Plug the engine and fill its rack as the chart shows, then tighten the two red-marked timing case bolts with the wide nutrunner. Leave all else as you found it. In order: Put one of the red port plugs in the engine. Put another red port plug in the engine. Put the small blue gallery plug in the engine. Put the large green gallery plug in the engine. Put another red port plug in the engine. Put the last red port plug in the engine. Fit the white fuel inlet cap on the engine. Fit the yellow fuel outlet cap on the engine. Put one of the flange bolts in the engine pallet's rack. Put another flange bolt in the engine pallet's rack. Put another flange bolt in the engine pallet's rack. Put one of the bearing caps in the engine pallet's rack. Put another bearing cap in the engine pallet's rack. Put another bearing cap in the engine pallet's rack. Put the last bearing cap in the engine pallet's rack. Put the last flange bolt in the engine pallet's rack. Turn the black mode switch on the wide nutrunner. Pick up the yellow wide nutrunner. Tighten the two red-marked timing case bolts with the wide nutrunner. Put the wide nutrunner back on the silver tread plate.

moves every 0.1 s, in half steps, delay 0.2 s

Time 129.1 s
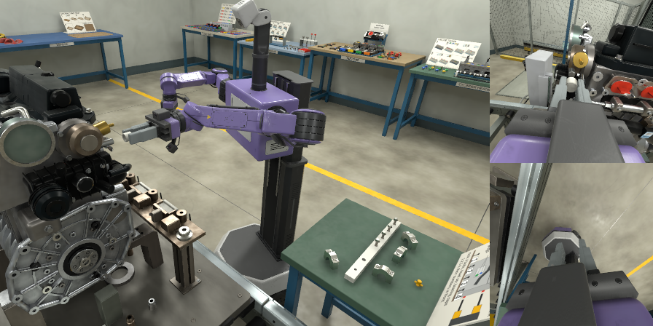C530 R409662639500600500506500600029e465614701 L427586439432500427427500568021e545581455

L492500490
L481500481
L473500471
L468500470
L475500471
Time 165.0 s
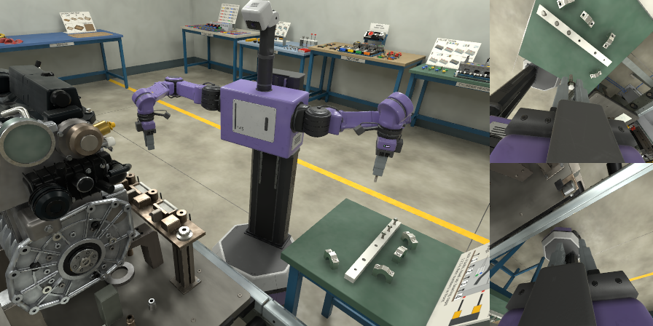C530 R397661577500600500454500589029e416615661 L606629473500600500462500407016e640608537

R500500502 B512499423
L498500500 B512499419
B512499416
R500500502 B513499414
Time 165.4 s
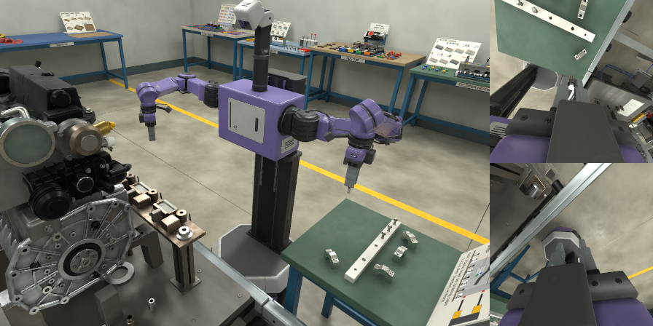C530 R395662601500600500474500597029e432615680 L576629455500600500443500418016e623608509

B513499413
B513499413
B513499413
B513499415
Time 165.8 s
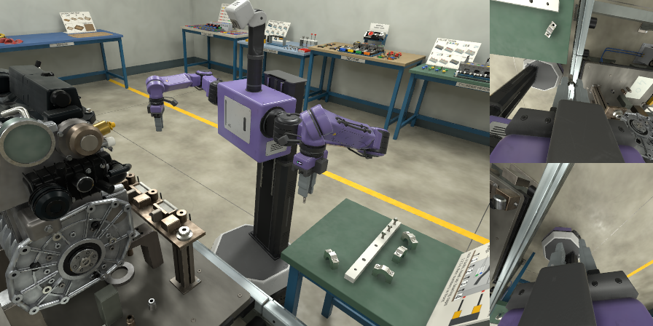C530 R398662626500600500496500600029e448615693 L543629444500600500427500432016e604608489

B512499418
B512499422
B511499426
B510499431
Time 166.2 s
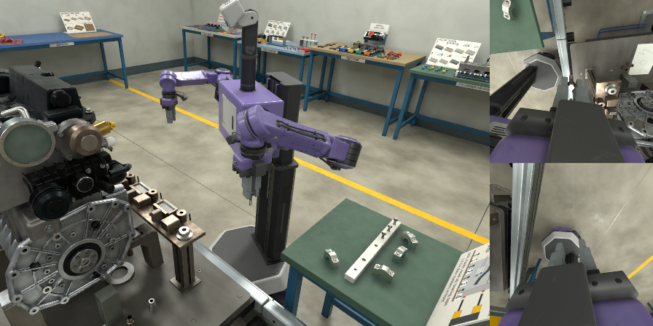C530 R409662655500600500523500597029e478615707 L499629440500600500411500454016e567608466

L502500500 B509499437
B509499444
R500500498 B508499451
L502500500 B506499458
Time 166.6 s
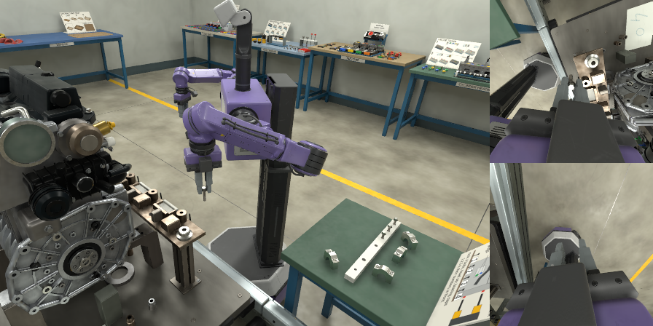C530 R422662673500600500541500591029e499615710 L469629445500600500404500472016e541608458

R498500498 B505499466
B504500474
B502500483
R498500498 L502500498 B501500491
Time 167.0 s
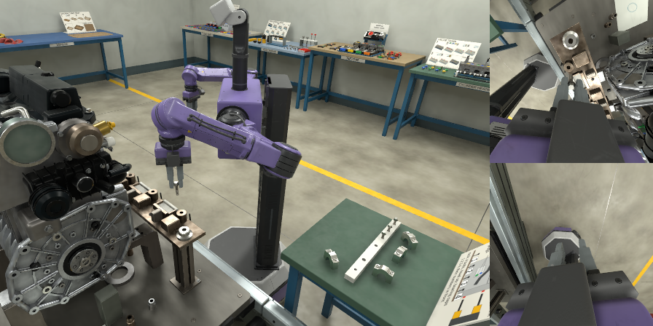C530 R430662683500600500552500586029e510615711 L451629451500600500401500484016e527608455

hold
hold
hold
hold
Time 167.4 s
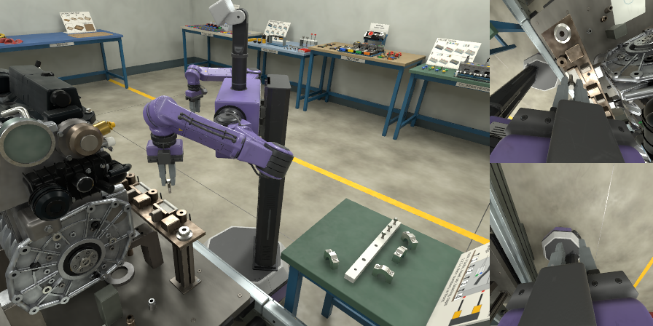C530 R432662684500600500554500584029e511615711 L448629452500600500401500486016e525608455

L508506502500504500500
L516514501500506500500
L528524503500510500500
L534530504500512500500
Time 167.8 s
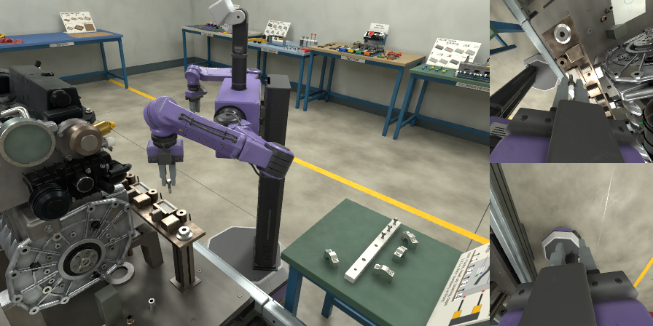C530 R432662684500600500554500584029e511615711 L449630452500600500401500487016e526608456

L536530506500514500500
L532526506500512500500
L520518503
hold
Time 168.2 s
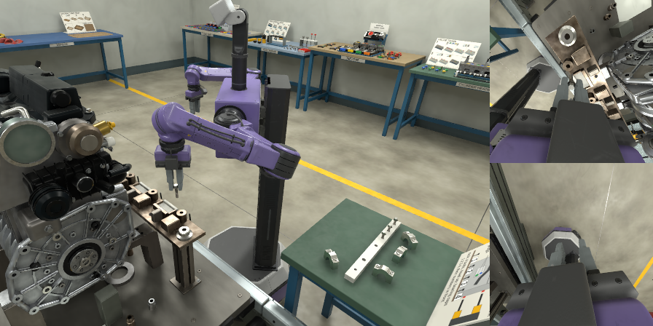C530 R432662684500600500554500584029e511615711 L454634453500600500400500494016e532611459

hold
hold
hold
L502512500
L502528500
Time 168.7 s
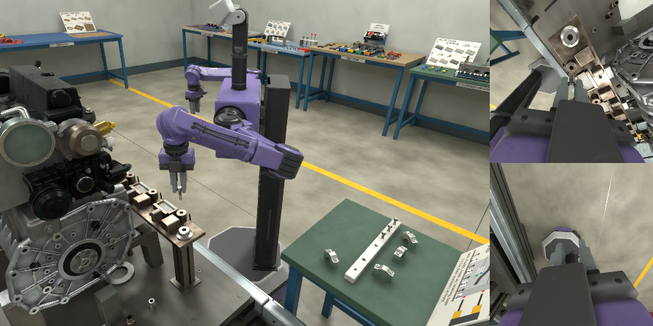C530 R432662684500600500554500584029e511615711 L455636453500600500400500496016e533612460

L502548500
L500560500
L500558500
L500550502
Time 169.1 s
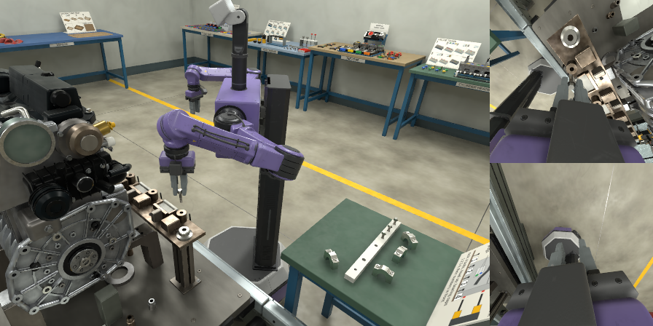C530 R432662684500600500554500584029e511615711 L456640453500600500400500496016e534615462

L500534500
L500524500
hold
hold
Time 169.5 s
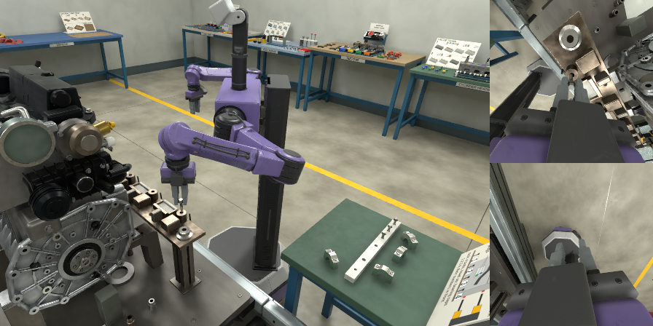C530 R432662684500600500554500584029e511615711 L456648453500600500400500496016e535618463

hold
hold
hold
L498508500
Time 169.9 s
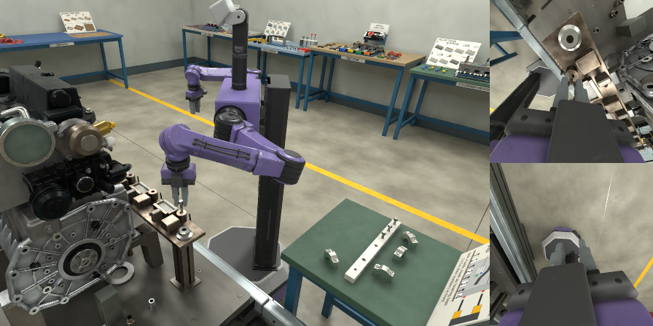C530 R432662684500600500554500584029e511615711 L456648453500600500400500496016e535618463

L498508502
hold
L500508502
L502506500
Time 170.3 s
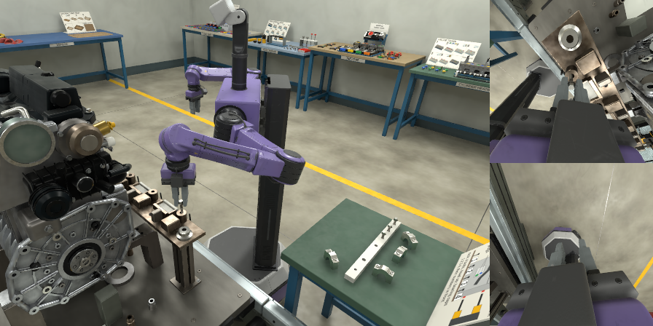C530 R432662684500600500554500584029e511615711 L456648453500600500400500496016e535618463

L504506498
L504506496
L504506494
L502506492
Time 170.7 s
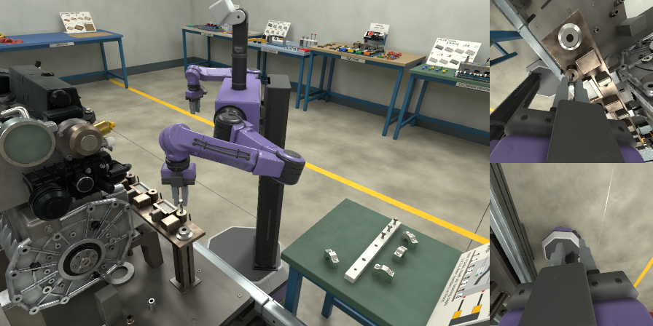C530 R432662684500600500554500584029e511615711 L456648453499600500400499496016e536618463

L498506492
L496506494
L494508498
L496508502
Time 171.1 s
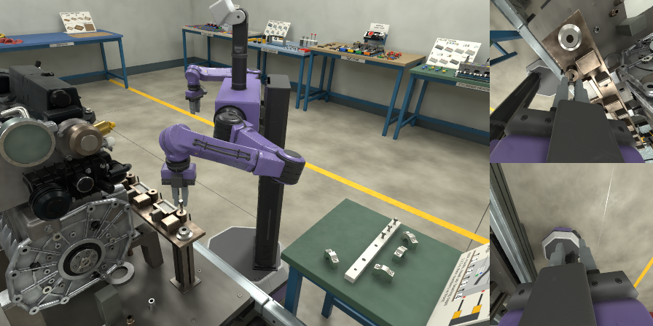C530 R432662684500600500554500584029e511615711 L456648453500600500400500496016e535618462

L498508504
L500508502
L502508498
hold
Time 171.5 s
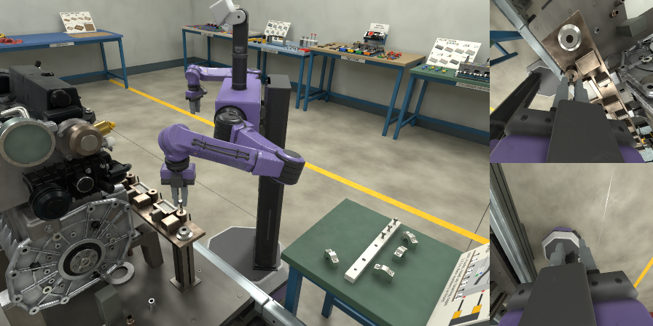C530 R432662684500600500554500584029e511615711 L455648453500600500400500496016e535618462

hold
hold
hold
L500508498
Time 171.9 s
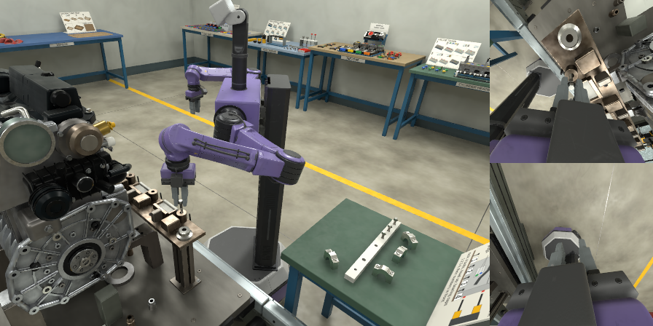C530 R432662684500600500554500584029e511615711 L455648453500600500400499496016e535618463

L498508500
L500508502
L502508502
L506508500
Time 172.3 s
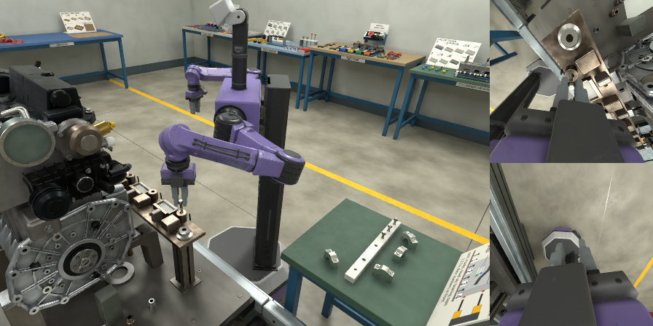C530 R432662684500600500554500584029e511615711 L455648453500600500400500496016e535618463

L508508498
L508508494
L505508490
L501508488
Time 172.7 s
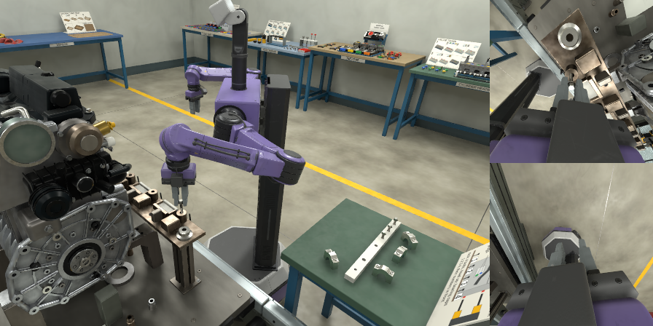C530 R432662684500600500554500584029e511615711 L456648454499600500400499496016e536618463

L496508490
L492508494
L490508499
L492508504
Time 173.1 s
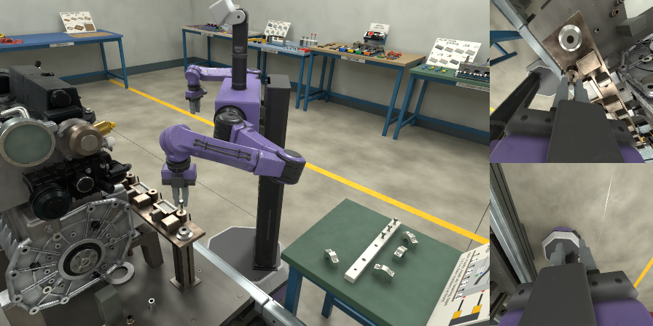C530 R432662684500600500554500584029e511615711 L456648453500600500400500496016e535618463

L496508508
L502508510500502500500
R500500500 L506506506
L510506499
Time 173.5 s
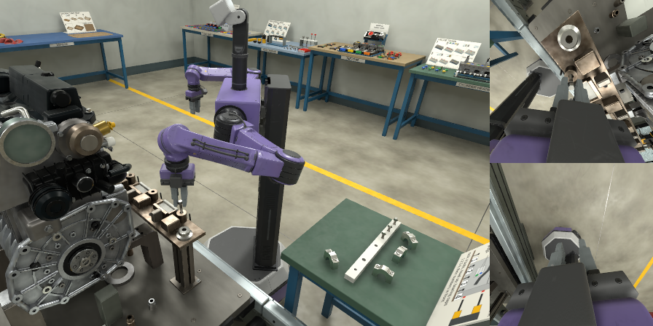C530 R432662684500600500554500584029e511615711 L455648453500600500400500496016e535618462

L512506493
R500498498 L509506488
L505506484
L497506486
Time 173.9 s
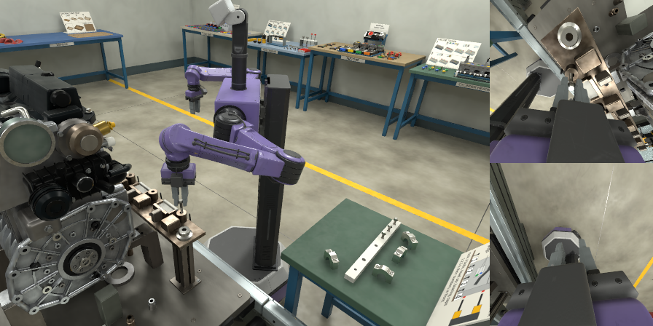C530 R432662685500600500554500584029e512615711 L456648454499600500400499497016e536618463

L492508490
L494508498
L496508504
hold
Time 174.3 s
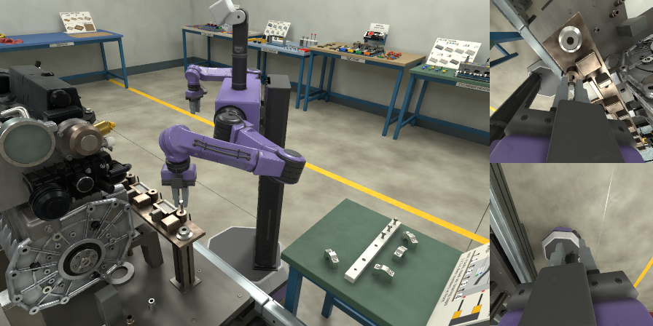C530 R432662684500600500554500584029e511615711 L456648452500600500400500496016e535617462

L500508504
R500500498 L500508502
hold
hold
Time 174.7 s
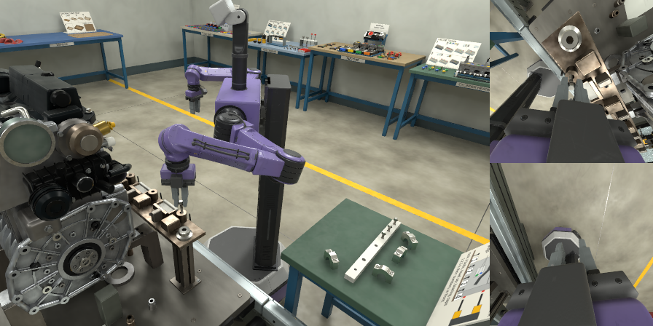C530 R432662684500600500554500584029e511615711 L456648453500600499400500496016e535617463

hold
L500502500
L500496500
L498492500
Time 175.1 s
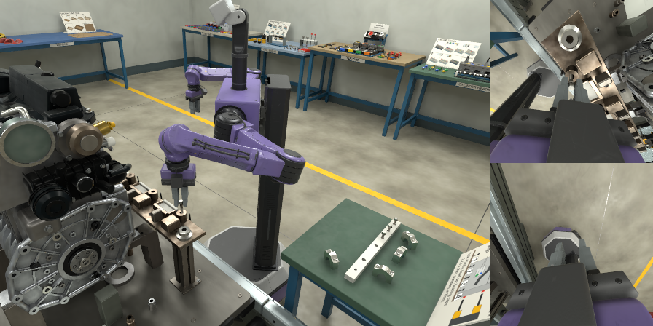C530 R432662684500600500554500584029e511615711 L456648453500600499400500496016e535617463

L498486502
L498486504
L498490504
hold
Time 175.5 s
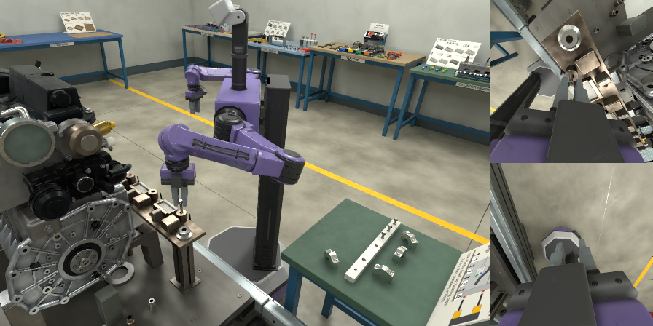C530 R432662684500600500554500584029e511615711 L455648453500600500400500496016e535617462

hold
hold
hold
L500500500502500502500
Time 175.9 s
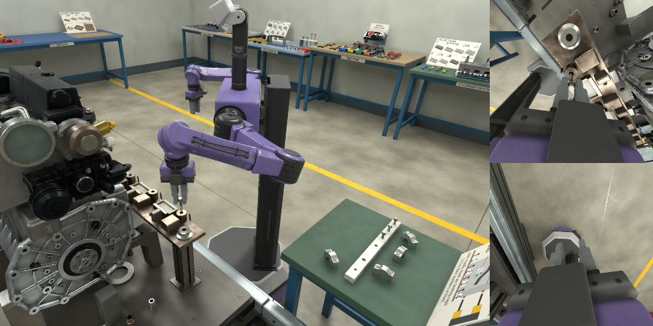C530 R432662684500600500554500584029e511615711 L455646453500600500400500496016e535617462

hold
L500502498506500504500
L502502498508500504500
L502508500
L500512500
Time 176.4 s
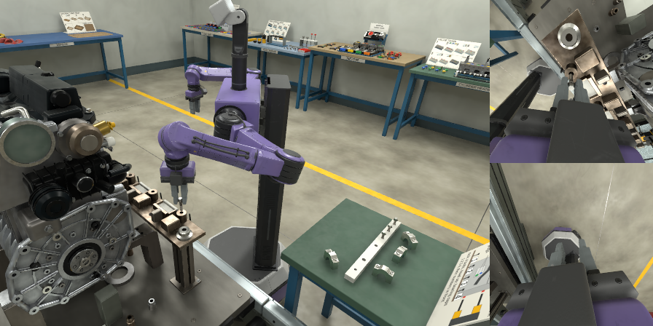C530 R432662684500600500554500584029e511615711 L455647453499600501400499496016e535617462

L500516500502500502500
L500516500
hold
hold
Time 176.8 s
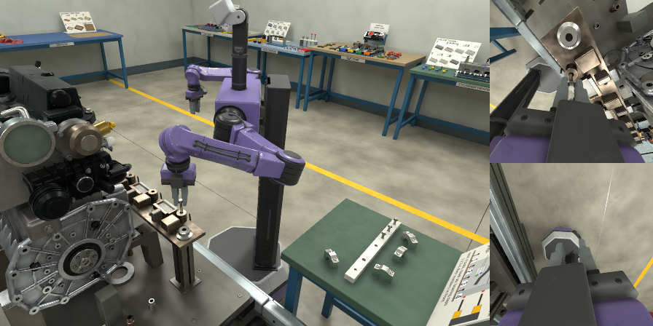C530 R432662684500600500554500584029e511615711 L455648453498600504400498496016e536619463

hold
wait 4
L498500500
hold
hold
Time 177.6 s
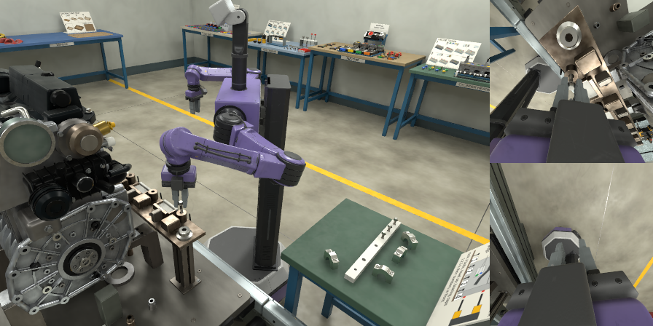C530 R432662684500600500554500584029e511615711 L455649453497600505400498496016e536619463

hold
L500506500
L500512500
L500522500
L500528500
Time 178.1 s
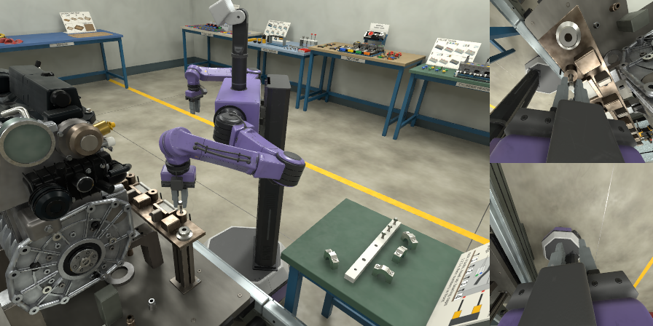C530 R432662684500600500554500584029e511615711 L455650453497600505400498496016e536620463

L500530502
L500524500
L500516500
L500508500500500500512
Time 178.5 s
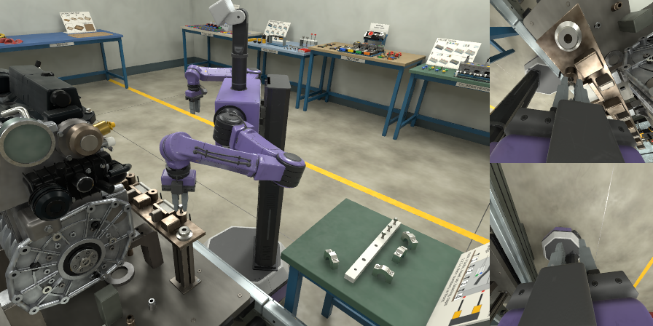C530 R432662684500600500554500584029e511615711 L455653453498600505400498496016e536621464

hold
hold
hold
L500498500
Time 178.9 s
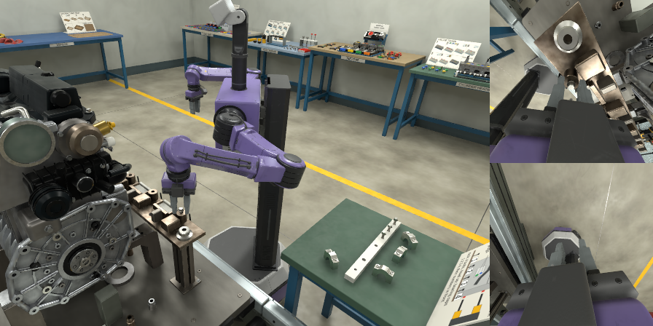C530 R432662684500600500554500584029e511615711 L455655453498600505400498496028e537622464

L500492500
L500482500
L500468500
L500454500
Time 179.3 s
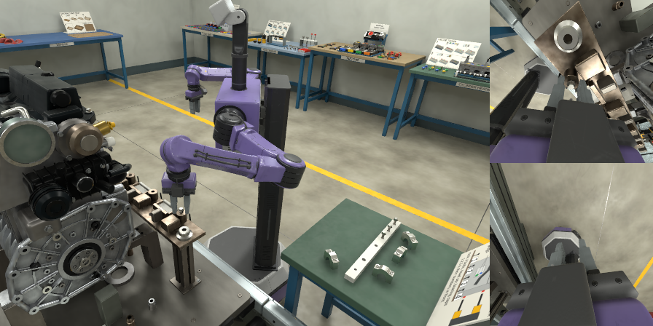C530 R432662684500600500554500584029e511615711 L455655453498600505400498496028e536621464

L500442500
L500440500
L500448500
L500462500
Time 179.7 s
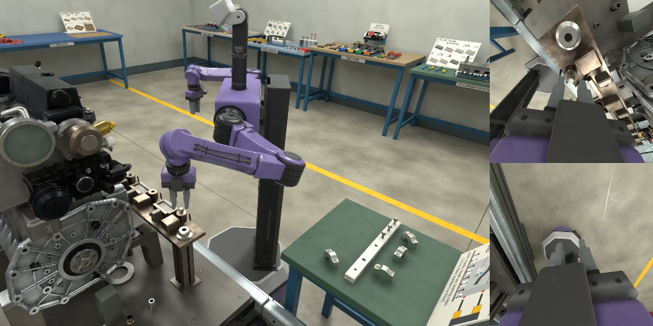C530 R432662684500600500554500584029e511615711 L455648453498600505400498496028e535618463

L500478500
hold
L500496500
hold
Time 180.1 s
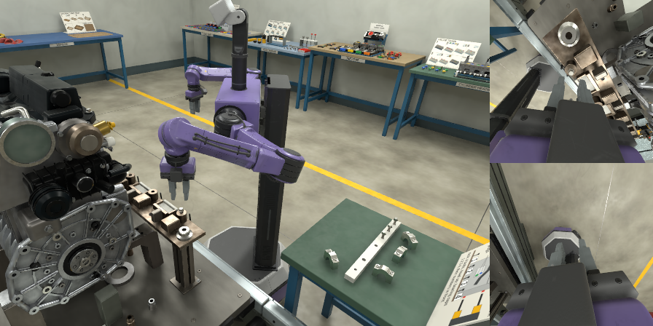C530 R432662684500600500554500584029e511615711 L455642453498600505400498496028e535616462

hold
B500500502
B499500507
B498500516
B497500525
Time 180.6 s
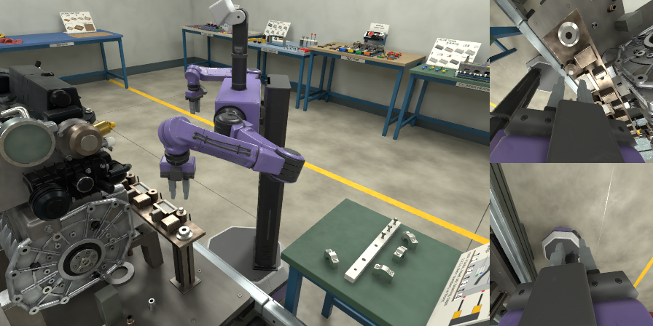C530 R432662684500600500553500585029e511615711 L456642453498600505400498496028e535616462

B497500534
R498500498 L502500498 B496500541
L502500500500498500500 B494500549
B493500556
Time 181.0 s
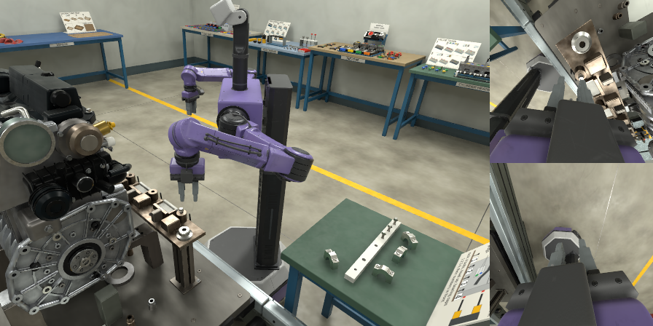C530 R427662679500600500548500588029e504615711 L464642450497600504401498490028e543616464

L504500500 B493500563
B493500569
B492499574
R498500498 B491499578
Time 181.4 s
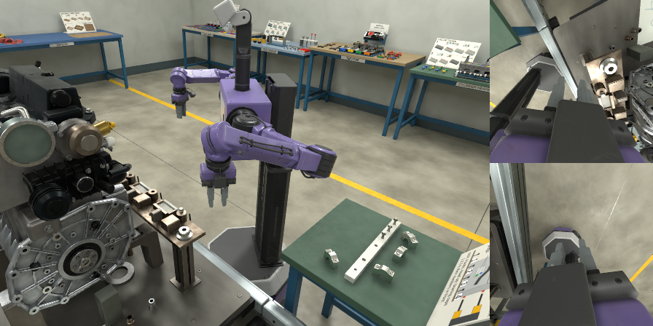C530 R412662663500600500532500595029e480615707 L492642445497600504404498471028e569616474

B490499581
B490499584
L502498500 B490499586
B491499587
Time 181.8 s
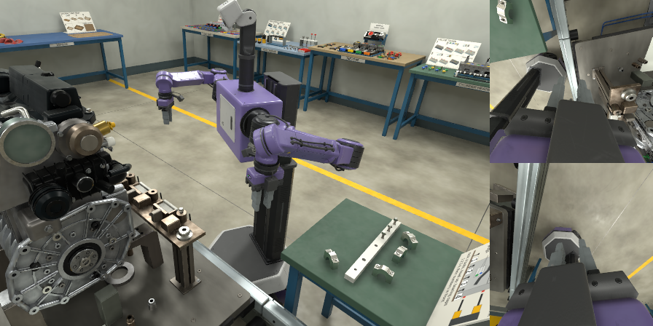C530 R399662639500600500509500600029e454615698 L526642445496600503413498451028e596616491

B491499587
B490499587
B490499585
B491499582
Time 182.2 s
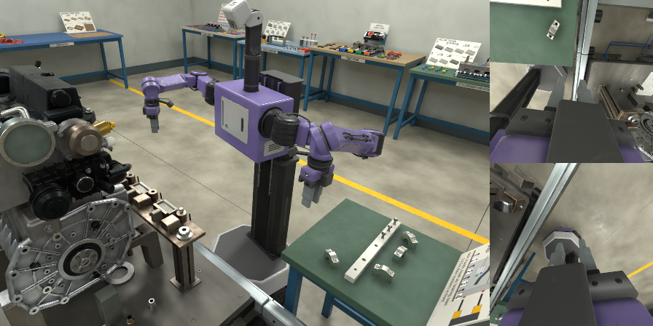C530 R392662610500600500484500599029e430615681 L563642453495600502428498431028e619616516

B491499579
B491499574
L498500500 B492499569
B493499563
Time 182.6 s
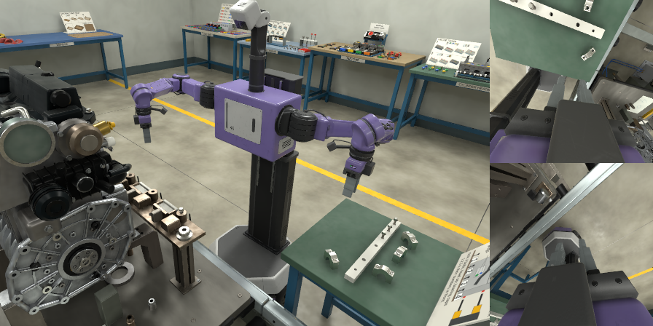C530 R391662583500600500462500592029e413615661 L594642470495600501446498416028e634616544

R500500502 B494499558
B495499550
B495499543
B496500535
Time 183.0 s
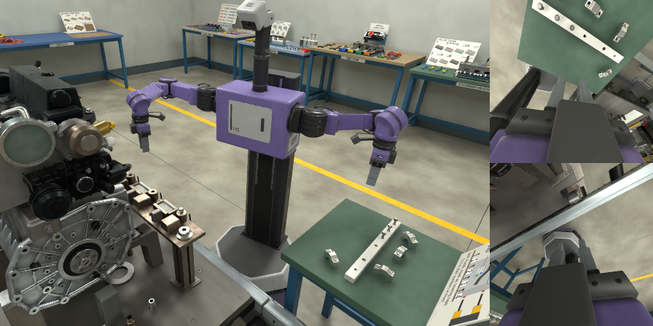C530 R395662562500600500446500584029e403615644 L615642487495600500462498407028e640616565

L498500500 B497500527
R498500502 L498500498 B498500518
B499500509
R498500502 L498500498
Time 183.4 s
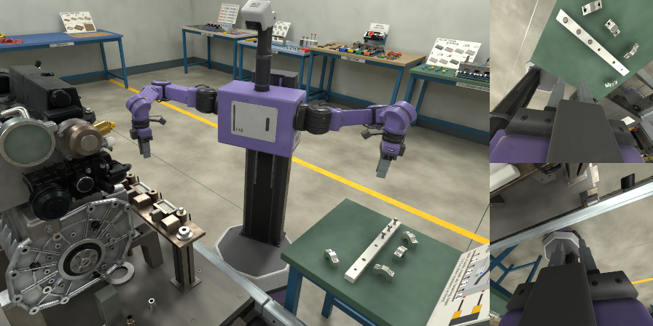C530 R399662553500600500439500579029e400615636 L624642497495600499471498404028e642616575

hold
hold
hold
L500502498
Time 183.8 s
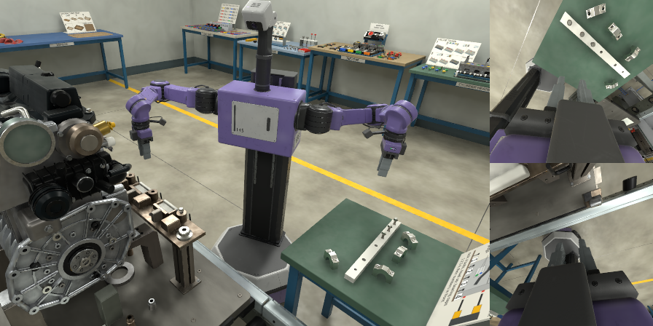C530 R399662551500600500437500578029e399615635 L625642499495600499472498404028e643616576

L504508492500504500500
L507518480500510498500
L512538463500518498500
L517560447500526498500
L521584435500534496500
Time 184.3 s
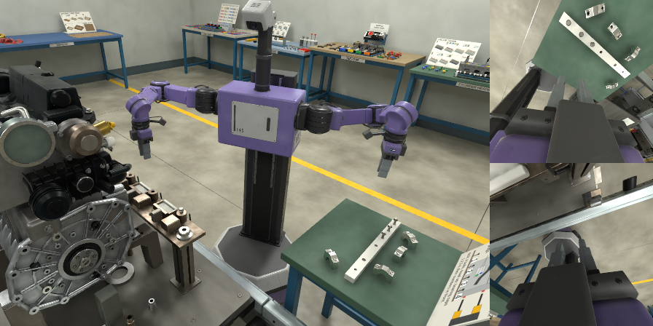C530 R399662551500600500437500578029e399615635 L626643497495600499469498405028e643616574

L522604427498540496507
L520620429498542494500
L519628437498542494500
L515624449498536494500
